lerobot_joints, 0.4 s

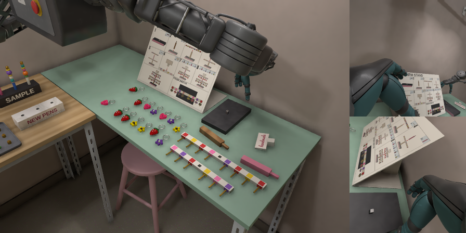R joints 36 70 -63 91 100 -37 -53, 498 -382 119, 4 -6 -100, 59 81 -2, 89, tips 15 -5 124, 21 99 125, 4 99 125, -12 100 122. L joints -52 4 40 140 109 -69 -29, 242 253 311, 15 -84 -52, -92 7 -38, 96, tips 15 12 123, 21 -106 124, 4 -106 125, -13 -107 122. Torso joints 495. Base. Camera -384 -845 724, 57 55 -61, 69 -72 0
{"right_j1.pos": 36.3, "right_j2.pos": 70.3, "right_j3.pos": -63.2, "right_j4.pos": 90.7, "right_j5.pos": 100.4, "right_j6.pos": -36.7, "right_j7.pos": -53.4, "right_grip.pos": 93, "right_thumb_x.pos": 14.6, "right_thumb_y.pos": -4.9, "right_thumb_z.pos": 124.4, "right_index_x.pos": 21.5, "right_index_y.pos": 98.8, "right_index_z.pos": 125.0, "right_middle_x.pos": 4.1, "right_middle_y.pos": 99.3, "right_middle_z.pos": 125.4, "right_ring_x.pos": -12.4, "right_ring_y.pos": 99.9, "right_ring_z.pos": 121.9, "left_j1.pos": -52.5, "left_j2.pos": 4.2, "left_j3.pos": 40.0, "left_j4.pos": 140.3, "left_j5.pos": 109.3, "left_j6.pos": -69.1, "left_j7.pos": -28.6, "left_grip.pos": 100, "left_thumb_x.pos": 15.1, "left_thumb_y.pos": 12.0, "left_thumb_z.pos": 123.1, "left_index_x.pos": 21.1, "left_index_y.pos": -105.7, "left_index_z.pos": 124.2, "left_middle_x.pos": 4.0, "left_middle_y.pos": -106.2, "left_middle_z.pos": 125.3, "left_ring_x.pos": -12.5, "left_ring_y.pos": -106.9, "left_ring_z.pos": 121.5, "t1.pos": 495.0, "forward.pos": 0.0, "left.pos": 0.0, "turn_left.pos": 0.0}

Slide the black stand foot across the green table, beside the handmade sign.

{"right_j1.pos": 36.7, "right_j2.pos": 73.8, "right_j3.pos": -67.1, "right_j4.pos": 101.7, "right_j5.pos": 67.2, "right_j6.pos": -32.4, "right_j7.pos": -6.0, "right_grip.pos": 93, "right_thumb_x.pos": 14.7, "right_thumb_y.pos": -4.5, "right_thumb_z.pos": 124.5, "right_index_x.pos": 21.4, "right_index_y.pos": 98.9, "right_index_z.pos": 125.0, "right_middle_x.pos": 4.0, "right_middle_y.pos": 98.5, "right_middle_z.pos": 125.2, "right_ring_x.pos": -12.6, "right_ring_y.pos": 99.1, "right_ring_z.pos": 121.7, "left_j1.pos": -52.5, "left_j2.pos": 4.2, "left_j3.pos": 40.0, "left_j4.pos": 140.3, "left_j5.pos": 109.3, "left_j6.pos": -69.1, "left_j7.pos": -28.6, "left_grip.pos": 100, "left_thumb_x.pos": 15.0, "left_thumb_y.pos": 11.9, "left_thumb_z.pos": 123.1, "left_index_x.pos": 21.1, "left_index_y.pos": -105.6, "left_index_z.pos": 124.2, "left_middle_x.pos": 4.0, "left_middle_y.pos": -106.2, "left_middle_z.pos": 125.3, "left_ring_x.pos": -12.6, "left_ring_y.pos": -106.9, "left_ring_z.pos": 121.5, "t1.pos": 495.1, "forward.pos": 0.0, "left.pos": 0.0, "turn_left.pos": 0.0}
